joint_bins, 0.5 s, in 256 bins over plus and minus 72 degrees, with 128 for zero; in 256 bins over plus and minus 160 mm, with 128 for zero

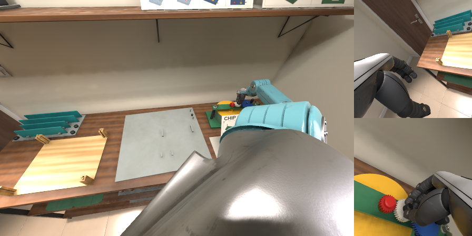R joints -36 54 51 64 53 -47 15, 169 -810 180, 1 -1 -100, 48 -88 2, 5, tips 14 36 124, 23 58 125, 6 54 125. L joints 47 71 -14 122 65 -102 45, 410 403 463, 0 0 -100, -97 -26 0, 60, tips 15 -9 125, 23 -84 126, 7 -85 126. Torso joints 498. Base. Head -49 48. Camera 72 -57 704, 45 -51 -74, -75 -66 0

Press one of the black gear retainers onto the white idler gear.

125 128 132 132 127 125 129 0 128 128 128 129 130 129 128 127 127 127 129 129 128 129 129 128 160 128 128 128 128 128 128 128 128 128 128 128 128 128 128 128
